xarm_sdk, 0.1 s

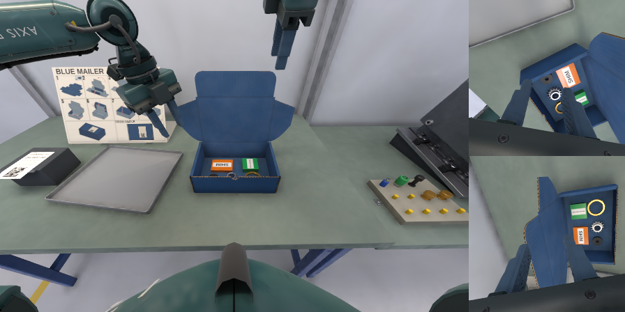R 512 -97 346, 33 -1 -94, -94 -4 -33, 43. L 464 160 199, 10 -16 -98, 77 -61 18, 38. Base. Head 0 41. Camera 113 0 407, 75 0 -66, 0 -100 0
right.set_servo_cartesian([512.3, -96.9, 346.5, -160.9, -1.5, -88.0])
right.set_gripper_position(335)
left.set_servo_cartesian([463.7, 159.9, 199.3, 169.6, 3.6, 50.7])
left.set_gripper_position(296)
base.move(0.0, 0.0, 0.0)
head.move(-0.1, 41.3)

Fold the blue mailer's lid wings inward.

right.set_servo_cartesian([539.0, -50.1, 346.7, -160.3, -0.7, -89.8])
left.set_servo_cartesian([483.5, 176.6, 217.6, 169.5, 7.7, 67.8])
base.move(0.0, -0.2, 0.0)
head.move(-0.2, 41.2)
